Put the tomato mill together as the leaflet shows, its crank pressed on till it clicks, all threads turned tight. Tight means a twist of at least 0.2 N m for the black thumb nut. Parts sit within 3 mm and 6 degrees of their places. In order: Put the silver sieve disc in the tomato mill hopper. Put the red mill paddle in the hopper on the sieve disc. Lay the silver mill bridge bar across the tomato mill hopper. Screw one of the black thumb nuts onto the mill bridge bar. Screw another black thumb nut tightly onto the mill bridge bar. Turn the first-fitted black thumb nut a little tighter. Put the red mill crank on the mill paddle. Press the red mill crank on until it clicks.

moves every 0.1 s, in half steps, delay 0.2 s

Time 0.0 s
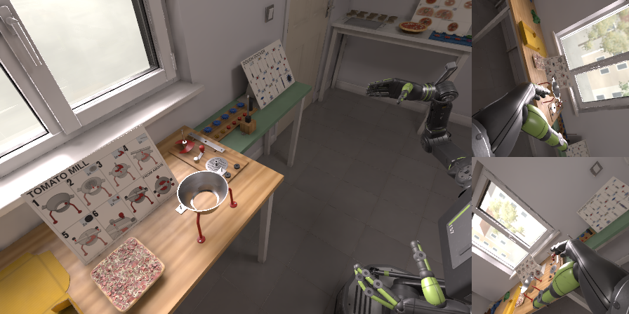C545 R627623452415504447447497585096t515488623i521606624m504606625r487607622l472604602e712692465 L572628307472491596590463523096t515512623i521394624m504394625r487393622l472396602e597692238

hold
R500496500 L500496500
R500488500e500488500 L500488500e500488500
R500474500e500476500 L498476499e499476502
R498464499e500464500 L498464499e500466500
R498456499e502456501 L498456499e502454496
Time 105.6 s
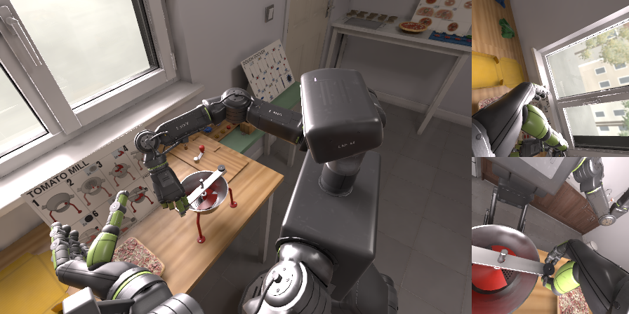C545 R450666368500600500556500417033t515525624i524570625m506576625r491539561l478539555e497613425 L442583306471491595590463523096t515512623i521394624m504394625r487393622l472396602e469647237

R502496501t500498500m500499500r500500502l500500502
R499492502t500499500i500499500r500500502
R499490502
R502494501
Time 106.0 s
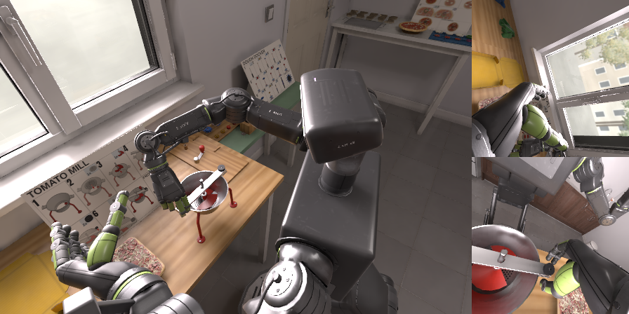C545 R450666368500600500556500417040t515520624i524575625m506574625r491540565l478539559e497613425 L442583306471491595590463523096t515512623i521394624m504394625r487393622l472396602e469647237

Rl501500500
hold
Ri500499500m500499500
R504500502t500504500i500498500m500498500
R506504501t501517497i499492499m500492498r499500498l500500498
R506504501t500504500i500496500m500496500r499500500l500500501
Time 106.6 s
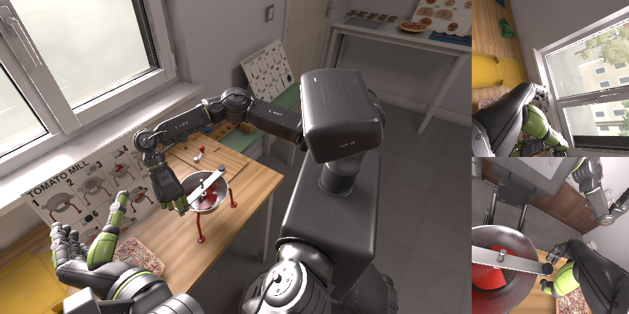C545 R450665368500600500556500417039t515519624i524574625m506574625r491540566l479539559e497613424 L442583306471491595590463523096t515512623i521394624m504394625r487393622l472396602e469647237

Rt500501501i500496501m500496501r500500501l500500501
Rt500499501i501497500m500497501
Rt500502501i500495500m500497501
Rt500504500i500494500m500496500
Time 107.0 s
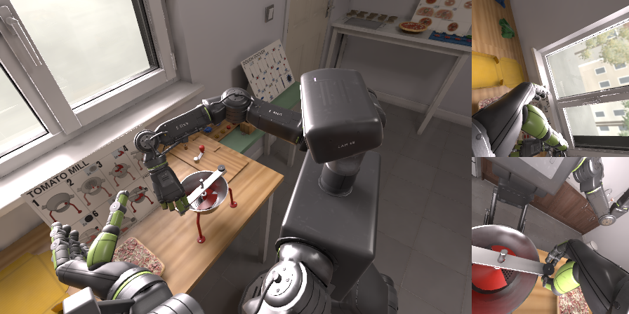C545 R451666368500600500556500417026t515527624i524567626m506567625r490540566l479539560e497613425 L442583306471491595590463523096t515512623i521394624m504394625r487393622l472396602e469647237

Rt500504500m501500500
Rt500502500i500501500m500501500
Rt501515495i499492497m500493497r500500498l500500499
Rt503528489i497484494m499485494r500500497l500500497
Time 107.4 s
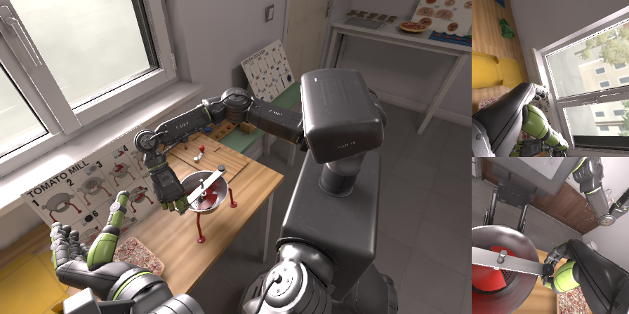C545 R451666368500600500556500417020t515531624i524564626m506566625r490540566l479539560e497613425 L442583306471491595590463523096t515512623i521394624m504394625r487393622l472396602e469647237

Rt504537482i497478491m499480491l501500497
R502500501t504535483r500500497
Ri496480492r500500497l501501498
Rl500500498
Rr500500497l500500498
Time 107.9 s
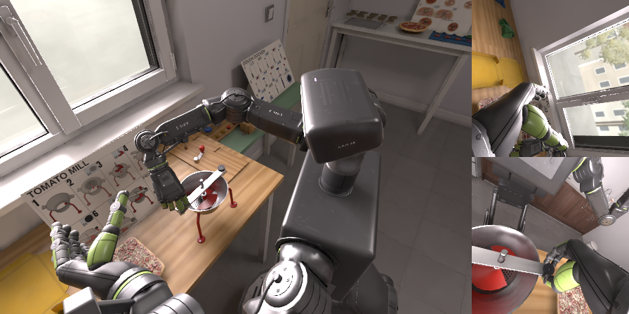C545 R451666368500600500556500417016t516533624i526562625m506565624r490540562l479539557e497613425 L442583306471491595590463523096t515512623i521394624m504394625r487393622l472396602e469647237

Rl500500498
R502500501499506502500r500500497l500501498
R502500501499514502500
R500500500500518500500r499501498l500501498
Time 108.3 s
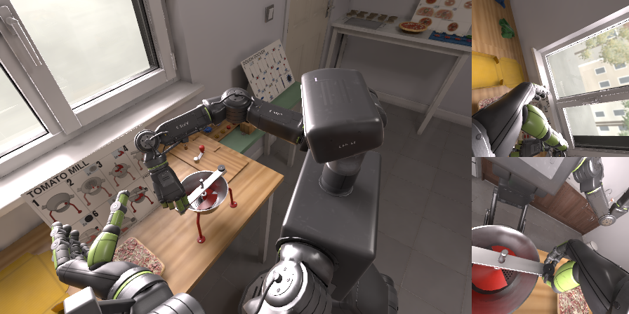C545 R451666368499600500553500415016t515533624i524562625m506565624r491540558l479540553e497613425 L442583306471491595590463523096t515512623i521394624m504394625r487393622l472396602e469647237

R500500500500518500500
R500500500500520500500
R500500500500520500500r500501499l500501499
R500500500499516502500t508535483m499480492
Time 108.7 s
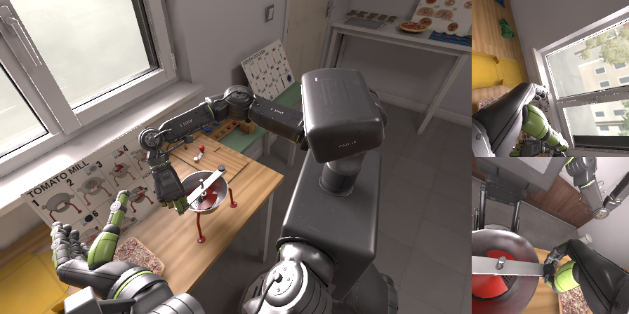C545 R451666368500600500541500409016t513532624i524562625m506565624r490541557l478541552e499613429 L442583306471491595590463523096t515512623i521394624m504394625r487393622l472396602e469647237

R500500500499512502500
R500500500500508500500r500502499
R500500500500508500500
R498500499499508502500
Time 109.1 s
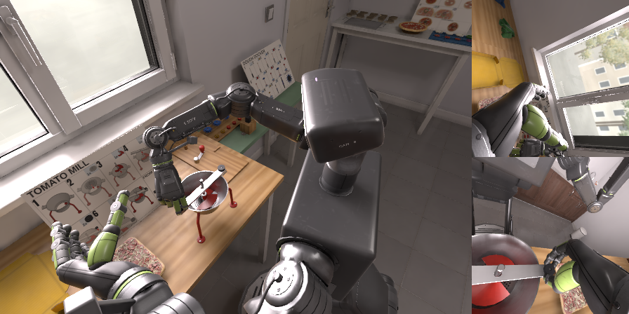C545 R451666368500600499535499406015t512533623i524561625m504564624r490542556l478542551e500612431 L442583306471491595590463523096t515512623i521394624m504394625r487393622l472396602e469647237

R498500499499508502500t510535482m501482492
R500498500502508501500
R500498500502508501500
R498500499500508500500
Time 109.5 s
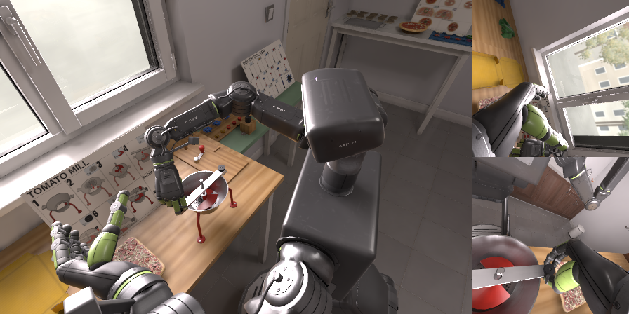C545 R451666368500600500531500405015t511533623i524561625m504564624r490543556l478542551e501612432 L442583306471491595590463523096t515512623i521394624m504394625r487393622l472396602e469647237

R498500499499508502500t512535482i496481492
R500500500499508502500
R500500500500508500500
R498500499500508500500
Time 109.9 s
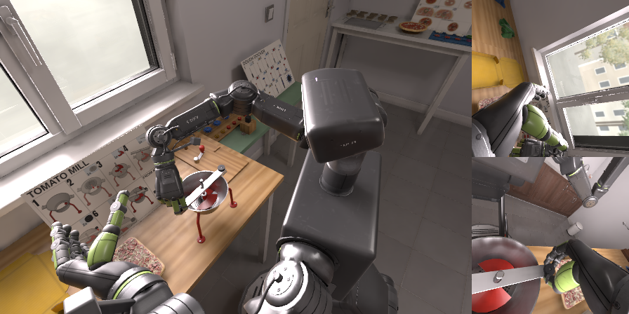C545 R451666368500600499526499403015t511533623i525561625m504564624r490543556l478542551e502611433 L442583306471491595590463523096t515512623i521394624m504394625r487393622l472396602e469647237

R502498501500498500500
hold
Rt513535483i495480492
hold
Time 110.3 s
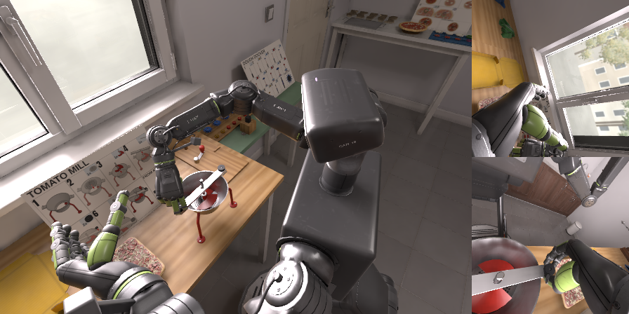C545 R451666368501600499527499404015t512533623i525561625m504564624r490543556l478542551e502611433 L442583306471491595590463523096t515512623i521394624m504394625r487393622l472396602e469647237

hold
Rt510526489i497485494m501487494
Rt503508498i500496499m501496499
Rt500499500i501501500m500501500
Rt500497500i500503500m500503500
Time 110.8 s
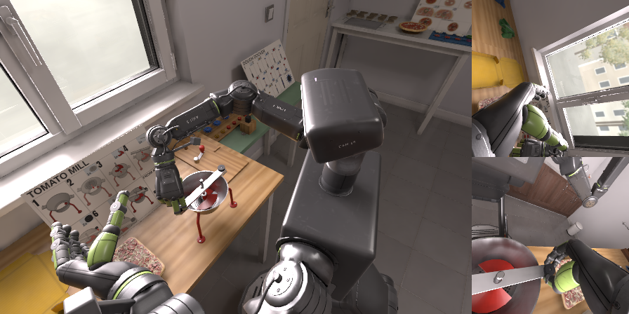C545 R451666368500600499527499404016t511532623i524562625m504565625r490543556l478542551e502611433 L442583306471491595590463523096t515512623i521394624m504394625r487393622l472396602e469647237

Rt501494500i499506500m500505500
Rt503489500i499510499m501511500r500499502l500499501
Rt503491501i499510500m501512501r500498506l501498505
Rt502496501i500505500m502505501r500498504l500498504
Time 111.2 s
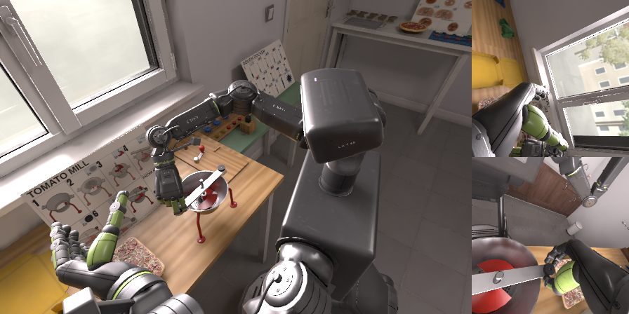C545 R451666368500600499526499404030t512525624i524569625m504571625r490543556l478542551e502611433 L442583306471491595590463523096t515512623i521394624m504394625r487393622l472396602e469647237

R504492500i500500501m501497500r500499506l501499506
R504472502t501501500i500498500m501495500r500499505
R508452506499496502500r500499505l501500504
R519440521499484502500r500500502
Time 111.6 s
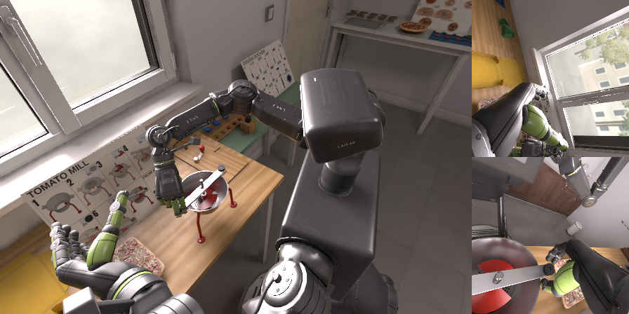C545 R451664368500600499526499403037t514521624i524573626m506574625r490541564l479539558e502610433 L442583306471491595590463523096t515512623i521394624m504394625r487393622l472396602e469647237

R531442536500472500500t500499500i500501500m500501500r500500501
R542458550500466500500m500501500
R547476557500464500500
R549488563501462498500
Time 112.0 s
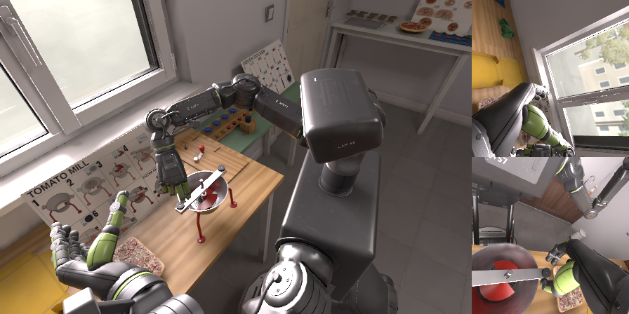C545 R458652377499600499546499411038t515521624i524573625m506574625r490540566l479539560e505606436 L442583306471491595590463523096t515512623i521394624m504394625r487393622l472396602e469647237

R551496564501462498500
R552504562500464500500
R552508562500464500500
R552514562501464498500
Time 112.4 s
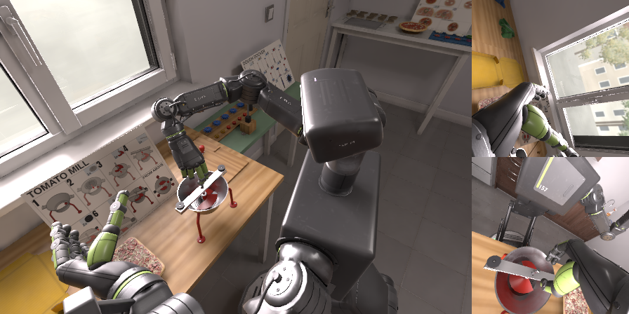C545 R468652391499600498569499428038t515521624i524573625m506574625r490540566l479539560e511607443 L442583306471491595590463523096t515512623i521394624m504394625r487393622l472396602e469647237

R550518561503464499500
R546520555502466501500
R539522547500470500500
R529524535501482498500
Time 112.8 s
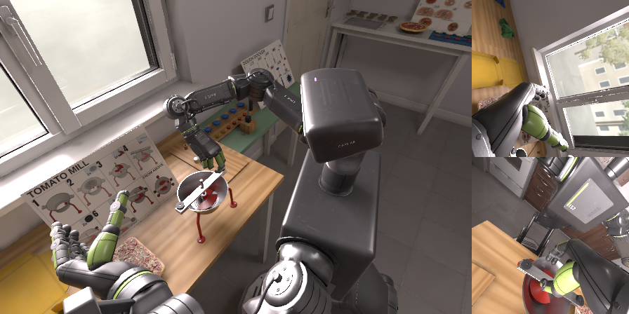C545 R478656403499600499586500448038t515521624i524573625m506574625r490540566l479539560e517609450 L442583306471491595590463523096t515512623i521394624m504394625r487393622l472396602e469647237

R520522523501490498500
R510512512
hold
hold
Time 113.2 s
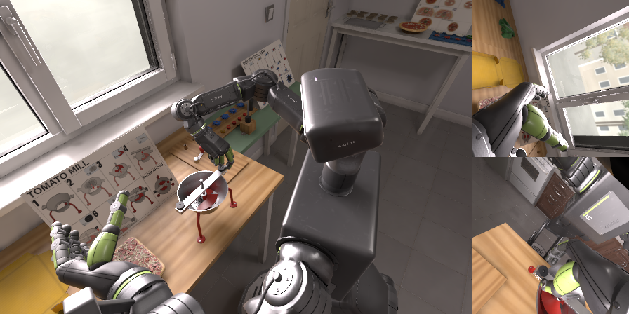C545 R481660408500600499589499455038t515521624i524573625m506574625r490540566l479539560e520612453 L442583306471491595590463523096t515512623i521394624m504394625r487393622l472396602e469647237

hold
R504500502
R504510502
R504520502501498503500
R504520502
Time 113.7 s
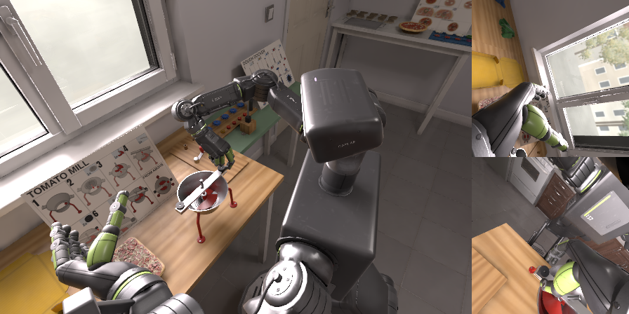C545 R481662408500600499589500455038t515521624i524573625m506574625r490540566l479539560e520612453 L442583306471491595590463523096t515512623i521394624m504394625r487393622l472396602e469647237

R502514501500498500500
R502510501t501510499i500496500m500495499r500500499l500500499
R502506501t500503500i500497500m500497500r499500500l500499500
R504502502t501514497i499493499m500493498r500500499l500500499
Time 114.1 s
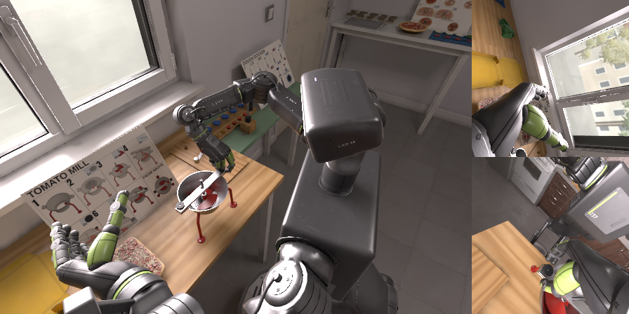C545 R481665408500600499590500456035t515523624i524572625m506573625r490540566l479539560e520614453 L442583306471491595590463523096t515512623i521394624m504394625r487393622l472396602e469647237

Rt500497500i500499500m500500501r500500501l500500501
Rm500501501
Rt500495501i501497501m500497501
Rt500498501m500495500
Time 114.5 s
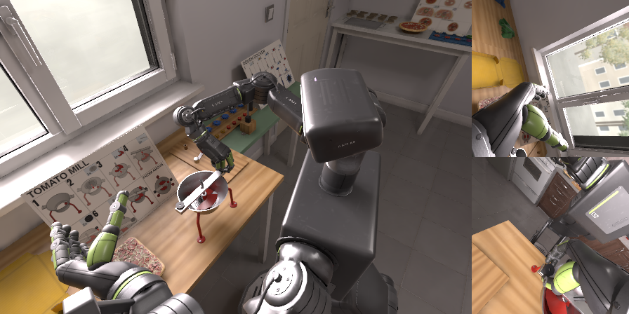C545 R481665408500600499590500456028t515526624i523569625m506570625r490540566l479539560e520614453 L442583306471491595590463523096t515512623i521394624m504394625r487393622l472396602e469647237

Ri500495500m500495500l500500499
Ri500494500m500499500
Ri500494500
Rt500502499i500499499m500498499
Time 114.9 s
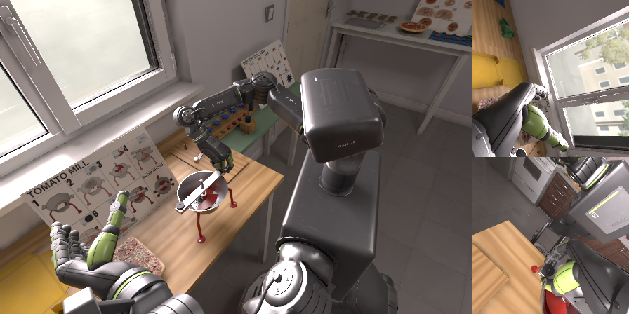C545 R482665408500600499590500456026t515524625i524564626m506566626r490540566l478539560e520614453 L442583306471491595590463523096t515512623i521394624m504394625r487393622l472396602e469647237

Rt501517496i498493497m500491497r500500498l501500499
Rt503530489i497486494m499485493r500500497l501500497
Rt504536484i497480492m499480491r500500497
Rt504533485i497481492r500500497l501500497
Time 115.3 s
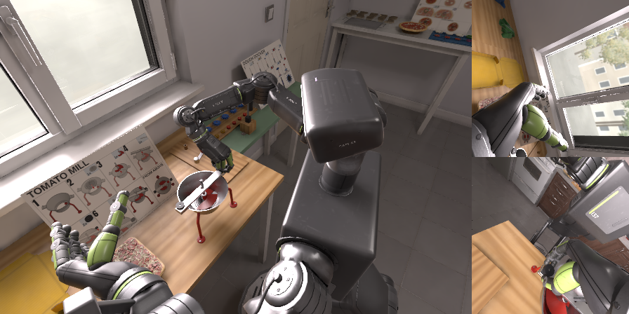C545 R482665408500600499590500456017t516531623i524562625m506565625r490540565l479539558e520615453 L442583306471491595590463523096t515512623i521394624m504394625r487393622l472396602e469647237

Rt504533485i496481492m499480491r500500497
Rr500500497l500500498
Rr500500497l500500498
Rl500500498
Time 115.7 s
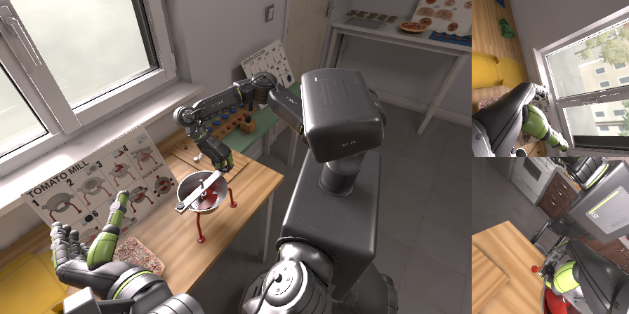C545 R482665408500600499590500456016t516532623i523561625m505564625r490540561l479539555e520615453 L442583306471491595590463523096t515512623i521394624m504394625r487393622l472396602e469647237

Rr500501497l500501498
R500498500500502500500
R500498500500508500500
R500498500499516502500t503533484r499501499l500501499
R500498500499518502500e511490505
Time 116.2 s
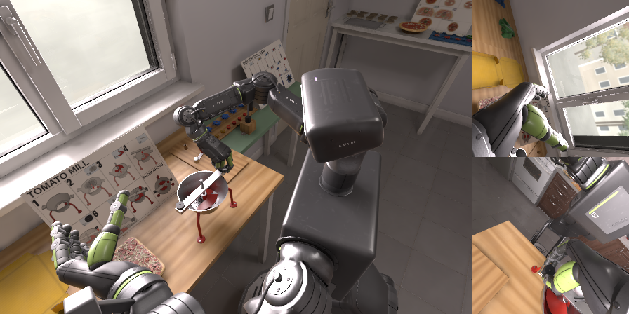C545 R482665408500600499589500455016t516532623i523561625m505564625r490541558l479540552e520615454 L442583306471491595590463523096t515512623i521394624m504394625r487393622l472396602e469647237

R501498498500520500500
R501498498500520500500m500479490r500501499l500501499
R501498498499520502500
R501498498499520502500
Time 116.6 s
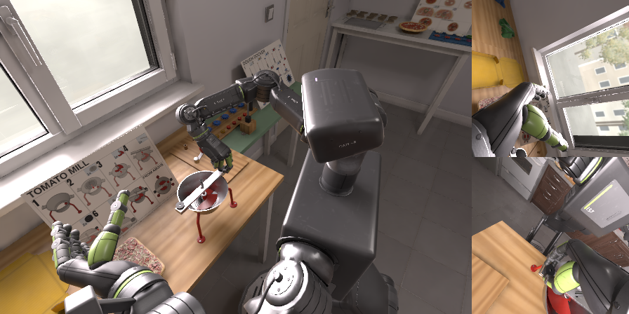C545 R482665408500600499582500443015t513532623i523560625m505565625r490541557l478541551e523613455 L442583306471491595590463523096t515512623i521394624m504394625r487393622l472396602e469647237

R499498497500520500500
R499498497500518500500
R499498497501518503500t508533484i498483493r500501500
R499498497501514503500
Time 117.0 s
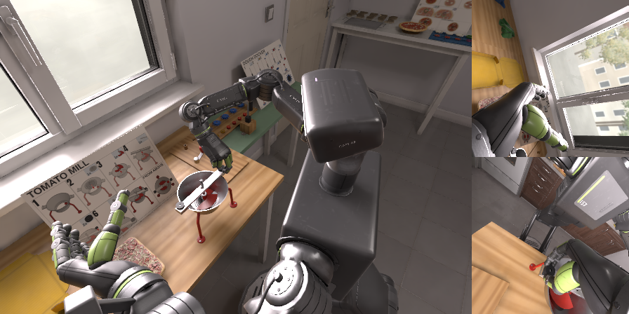C545 R482665408500600499573499432015t511532623i523560625m507565626r490542556l478542551e525614457 L442583306471491595590463523096t515512623i521394624m504394625r487393622l472396602e469647237

R499498497499510502500
R500498500500508500500
R500498500500508500500t509533484m498477489
R500498500500508500500
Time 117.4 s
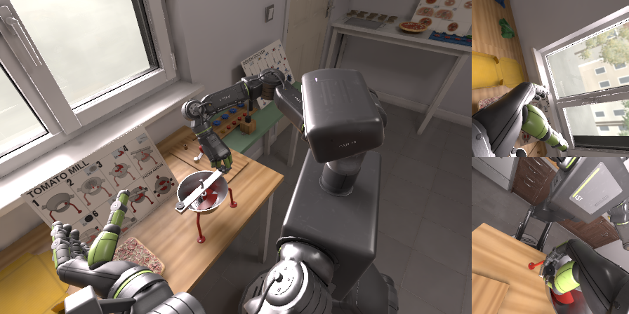C545 R482665408500600499567500426015t511532623i525558624m507566626r490543556l478542551e527614458 L442583306471491595590463523096t515512623i521394624m504394625r487393622l472396602e469647237

R498498499499508502500
R498498499499512502500t510533484
R501498498499518502500
R500498500502516501500
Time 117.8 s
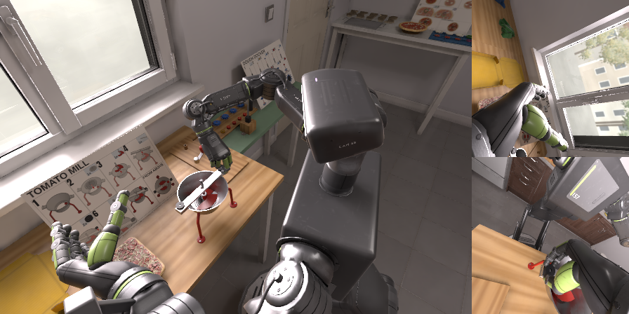C545 R482665408500600499564500423015t513532623i525559624m504565625r490543556l478542551e528614459 L442583306471491595590463523096t515512623i521394624m504394625r487393622l472396602e469647237

R498498499502510501500
R498498499500508500500
R500498500499508502500
R500498500499508502500
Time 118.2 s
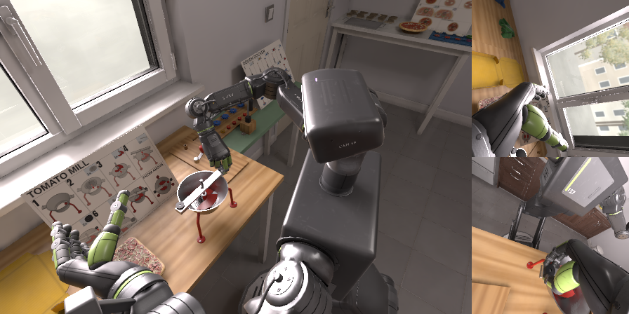C545 R482665408500600500556500417015t514532623i525559624m504565625r490543556l478542551e530614460 L442583306471491595590463523096t515512623i521394624m504394625r487393622l472396602e469647237

R498498499500508500500
R498498499500508500500
R500498500499508502500
R500498500501508503500
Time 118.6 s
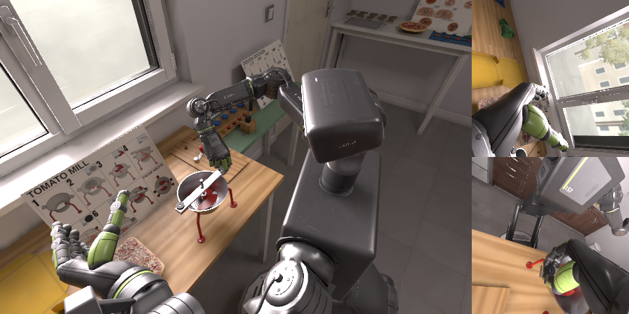C545 R482665408500600499553500415015t514532623i525559624m504565625r490543556l478542551e531614460 L442583306471491595590463523096t515512623i521394624m504394625r487393622l472396602e469647237

R498498499502508501500
R498498499500508500500
R500498500499508502500
R500498500499508502500
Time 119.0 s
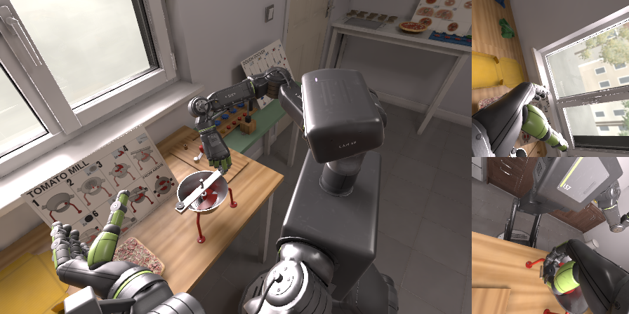C545 R482665408500600500549500413015t514532623i525558624m504565625r490543556l478542551e532614461 L442583306471491595590463523096t515512623i521394624m504394625r487393622l472396602e469647237

R500498500500498500500
hold
hold
hold
